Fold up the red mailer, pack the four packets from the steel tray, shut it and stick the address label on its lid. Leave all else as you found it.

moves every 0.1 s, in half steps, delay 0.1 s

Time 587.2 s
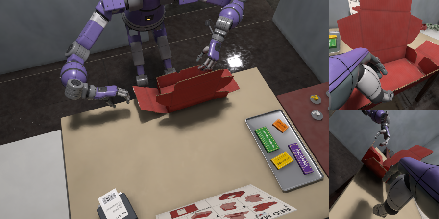C559 R443752413543589488587462530060t515509624i521584625m504584625r487584621e386734476 L540746466438577487482503598040t515480624i521426625m504426625r487425622e597727563

R500532500 L502508515509472519500
R500520500 L501506511507482512500
hold
hold
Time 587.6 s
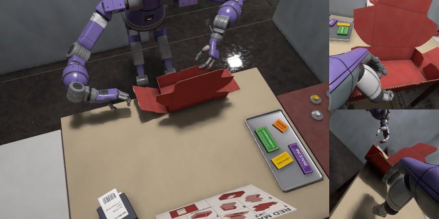C559 R442757413543589488587462530060t515509624i521584625m504584625r487584621e386737477 L540747469432571481467494594040t515480624i521426625m504426625r487425622e597724569

L500500500500500500500
R500500500 L500500500
L498502499
L488518497
L479534494500498500500
L471542492
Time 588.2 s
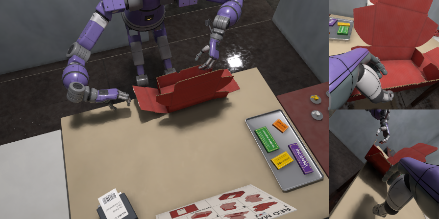C559 R443757413543589488587462530060t515509624i521584625m504584625r487584621e386737477 L540748468432571481467494594040t515480624i521426625m504426625r487425622e597725568

L472538495
L482526497
L494510498
hold
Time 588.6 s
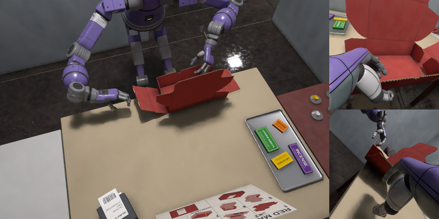C559 R443757413543589488587462530060t515509624i521584625m504584625r487584621e386737477 L534755467432571480466494594040t515480624i521426625m504426625r487425622e593734566

Lt500498500i500502500m500503500r500503500
Lt500496500i500504500m500505500r500505500
Li500504500r500505500
Lt500496500i500504500m500505500r500505500
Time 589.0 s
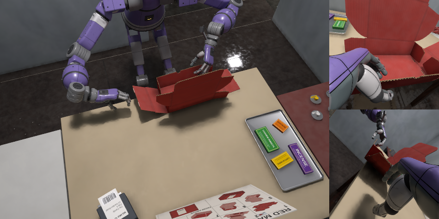C559 R443757413543589488587462530060t515509624i521584625m504584625r487584621e386737477 L534756467432571480466494594036t515479624i521428625m504428625r487428622e593735566

Lt500497500i500504500m500505500r500505500
Lt500497500i500504500m500505500r500505500
Lt499496500i500504500m500505500r500505500
Li500504500m500505500r500505500
